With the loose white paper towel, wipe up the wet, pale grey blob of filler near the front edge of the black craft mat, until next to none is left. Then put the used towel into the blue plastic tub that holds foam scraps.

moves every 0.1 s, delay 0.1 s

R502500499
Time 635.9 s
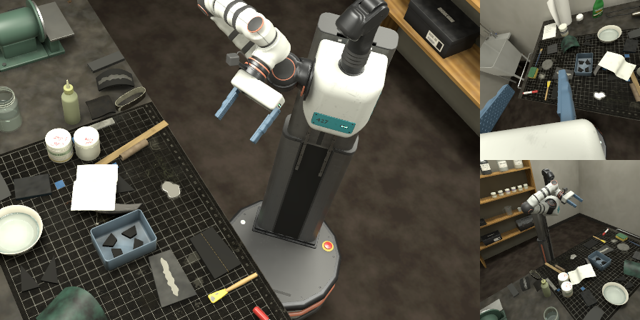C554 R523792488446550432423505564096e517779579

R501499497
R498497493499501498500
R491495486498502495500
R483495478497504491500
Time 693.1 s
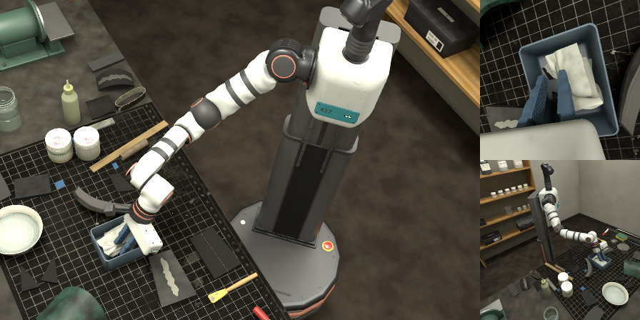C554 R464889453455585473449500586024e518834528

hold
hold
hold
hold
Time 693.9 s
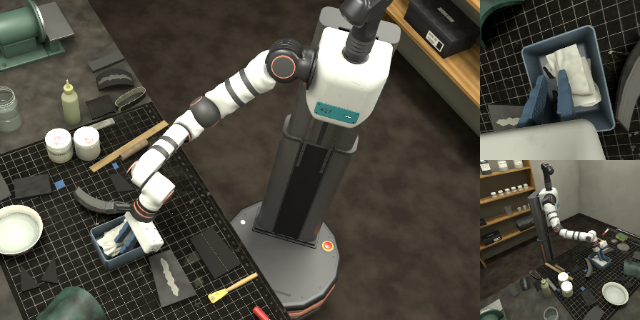C554 R465886453454585473449500586024e517834529

R509466506498500502515
R512462508498500503500
R515459509498500504535
R518457511498501505500
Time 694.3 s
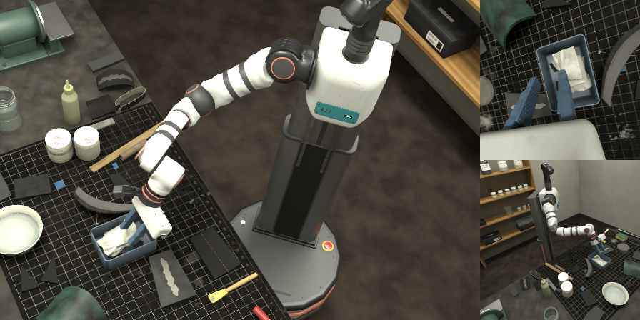C554 R469871456451582470449500586044e513831536

R519459512498501505515
R517467510498500504500
R512477508498500502500
R506488504
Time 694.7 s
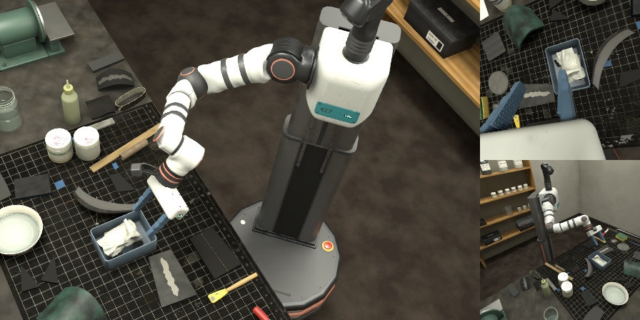C554 R477855460445577467449500586070e507822543

hold
hold
hold
R502499500500500501500
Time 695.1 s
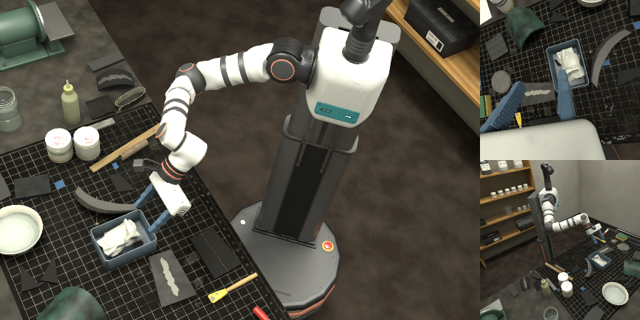C554 R477853461445577467449500586070e506820544

hold
hold
hold
hold
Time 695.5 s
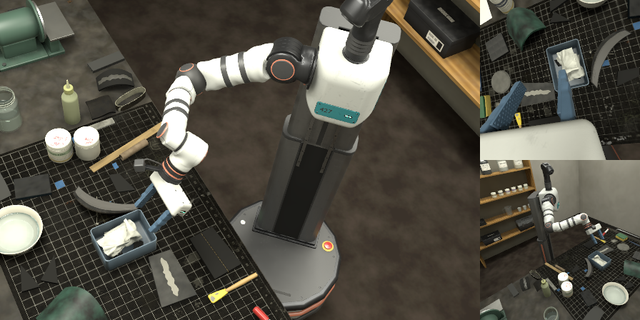C554 R478853461445577467449500586070e506820544

hold
hold
hold
hold
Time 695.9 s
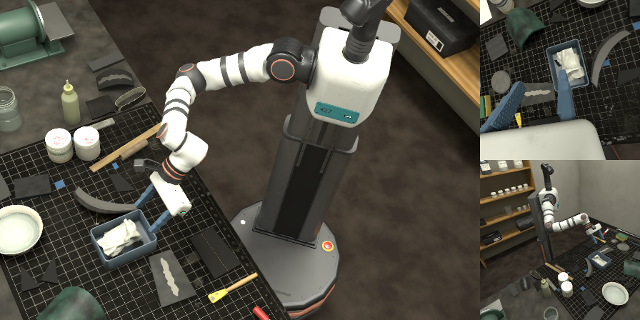C554 R477853461445577467449500586070e506820544

hold
hold
hold
hold
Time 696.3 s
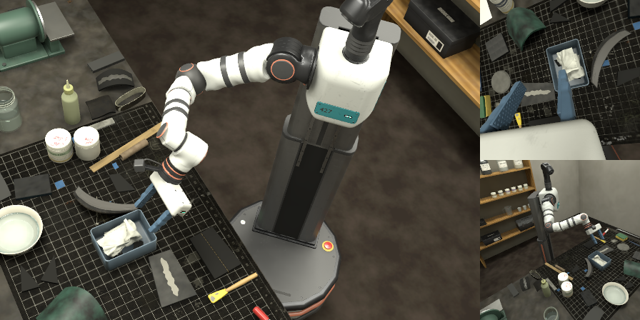C554 R477853461445577467449500586070e506820544

hold
